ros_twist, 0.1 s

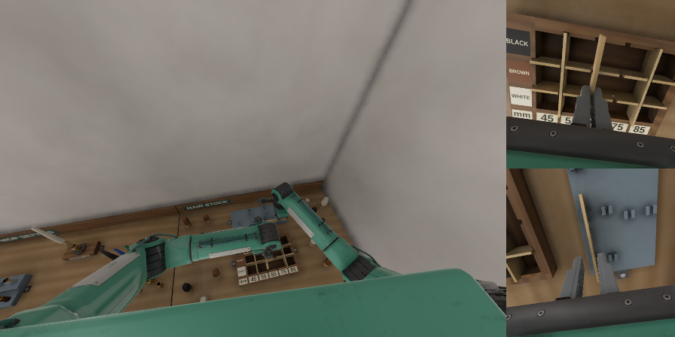R 533 -181 75, 0 0 -100, 100 8 0, 19. L 369 -87 81, 4 0 -100, 8 -100 0, 3. Base. Head -6 47. Camera 135 -11 881, 68 -7 -73, -11 -99 0

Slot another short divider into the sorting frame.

right_twist: {linear: {x: 0.000, y: 0.000, z: 0.000}, angular: {x: 0.00, y: 0.00, z: 0.00}}
right_gripper: {position: 0.019}
left_twist: {linear: {x: 0.000, y: 0.000, z: 0.000}, angular: {x: 0.00, y: 0.00, z: 0.00}}
left_gripper: {position: 0.000}
cmd_vel: {linear: {x: 0.000, y: 0.000}, angular: {z: 0.00}}
head: {pan: 0.00, tilt: 0.00}
